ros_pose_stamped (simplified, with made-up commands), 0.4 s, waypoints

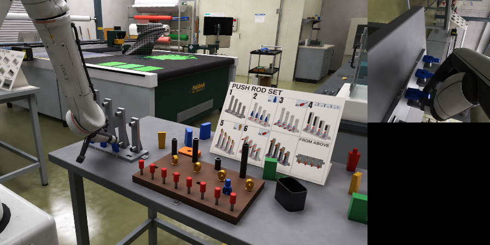R 618 219 46, 82 -1 -57, 3 100 1, 2, tips 22 48 176, 23 79 178, 9 64 89, -15 61 79, -31 59 72. Base. Camera -53 -539 462, 79 51 -33, 55 -83 2
pose: {position: {x: 0.6179, y: 0.2188, z: 0.0458}, orientation: {x: 0.015, y: 0.887, z: -0.001, w: 0.462}}
gripper: {position: 0.0022}
thumb: {thumb_x: 0.0217, thumb_y: 0.0483, thumb_z: 0.1760}
index: {index_x: 0.0228, index_y: 0.0795, index_z: 0.1782}
middle: {middle_x: 0.0092, middle_y: 0.0641, middle_z: 0.0888}
ring: {ring_x: -0.0148, ring_y: 0.0610, ring_z: 0.0794}
little: {little_x: -0.0313, little_y: 0.0591, little_z: 0.0718}
base: {forward: 0.0000, left: 0.0000, turn_left: 0.000}

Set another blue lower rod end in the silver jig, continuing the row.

pose: {position: {x: 0.6277, y: 0.2183, z: 0.0457}, orientation: {x: 0.012, y: 0.918, z: -0.005, w: 0.396}}
gripper: {position: 0.0000}
thumb: {thumb_x: 0.0239, thumb_y: 0.0613, thumb_z: 0.1721}
index: {index_x: 0.0249, index_y: 0.0664, index_z: 0.1738}
middle: {middle_x: 0.0091, middle_y: 0.0641, middle_z: 0.0887}
ring: {ring_x: -0.0143, ring_y: 0.0608, ring_z: 0.0789}
little: {little_x: -0.0302, little_y: 0.0590, little_z: 0.0725}
base: {forward: -0.0001, left: -0.0002, turn_left: 0.000}
